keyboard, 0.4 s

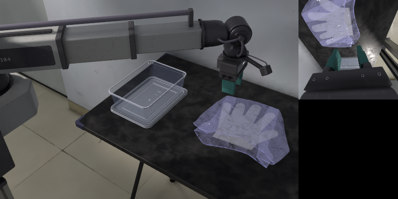R 216 663 899, 1 100 1, -53 1 -85, 45. Camera 889, -4 62 79, 100 6 0

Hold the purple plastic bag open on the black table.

> f40
